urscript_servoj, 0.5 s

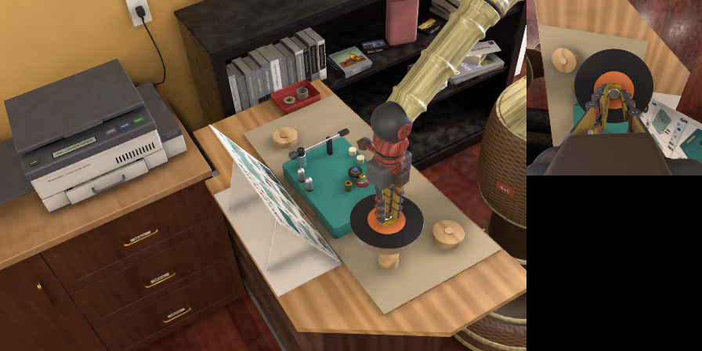R joints 3 18 26 82 0 53 -95, 653 -26 188, 1 0 -100, 100 3 1, 22. Torso joints 269. Camera 1277 582 1207, -33 -63 -71, -81 57 -13
servoj([0.0454, 0.3206, 0.4591, 1.4298, 0.0006, 0.9172, -1.6512])
rq_move(212)
set_torso([0.269])

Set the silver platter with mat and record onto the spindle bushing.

servoj([0.2305, 0.2709, 0.4646, 1.4721, 0.0005, 0.9193, -1.8312])
rq_move(231)
